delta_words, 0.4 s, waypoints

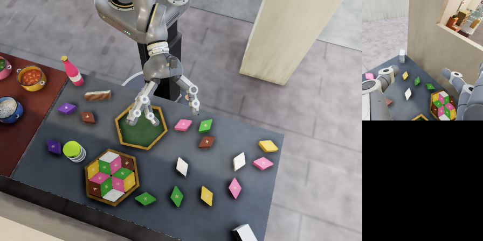R -12 731 340, 23 50 -84, -92 -17 -35, 102, tips 0 -69 176, 30 125 157, 0 56 178, -30 125 157. Camera 2034, 1 92 40, 100 -2 0

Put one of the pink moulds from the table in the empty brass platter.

R right 74 down 72 near 2 tipaway 2 ccw 6 tipleft 1 close 30t500514499i500501499m500482500r500501499
